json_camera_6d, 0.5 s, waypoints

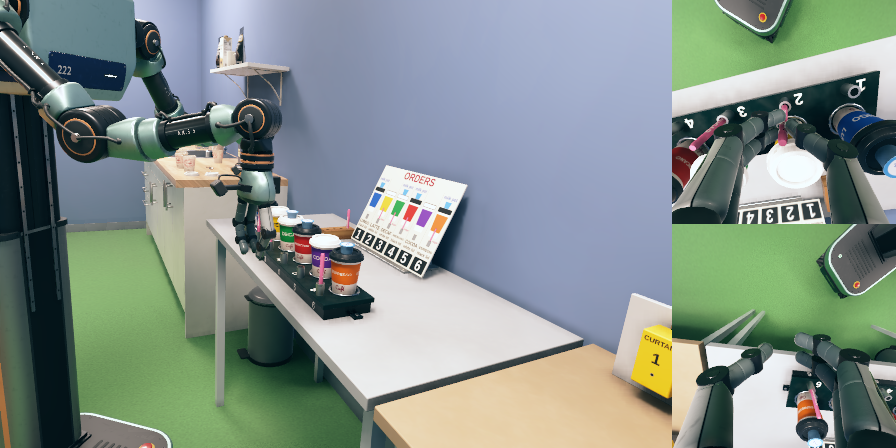R -151 45 831, -7 97 24, -61 -23 75, 24, tips 0 -21 146, 12 20 146, -12 20 147. L -249 -52 1419, -7 97 24, -20 -25 95, 1, tips 0 10 146, 12 -6 146, -12 -11 147. Base. Camera 459, 7 -97 -24
{"right": {"position": [-0.151, 0.045, 0.831], "rotation": [-0.787, 0.097, -0.609, -0.613, -0.234, 0.755], "gripper": 0.024, "thumb": [0.000, -0.021, 0.146], "index": [0.012, 0.020, 0.146], "middle": [-0.012, 0.020, 0.147]}, "left": {"position": [-0.249, -0.052, 1.419], "rotation": [-0.977, -0.017, -0.212, -0.201, -0.252, 0.947], "gripper": 0.001, "thumb": [0.000, 0.010, 0.146], "index": [0.012, -0.006, 0.146], "middle": [-0.012, -0.011, 0.147]}, "base": [0.000, 0.000, 0.000]}

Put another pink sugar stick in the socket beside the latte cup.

{"right": {"position": [-0.151, 0.045, 0.831], "rotation": [-0.791, 0.096, -0.604, -0.608, -0.233, 0.759], "gripper": 0.024, "thumb": [0.000, -0.021, 0.146], "index": [0.012, 0.019, 0.147], "middle": [-0.012, 0.020, 0.147]}, "left": {"position": [-0.252, -0.031, 1.425], "rotation": [-0.977, -0.017, -0.211, -0.200, -0.252, 0.947], "gripper": 0.000, "thumb": [0.000, 0.007, 0.145], "index": [0.012, -0.006, 0.147], "middle": [-0.012, -0.007, 0.146]}, "base": [0.000, 0.000, 0.000]}
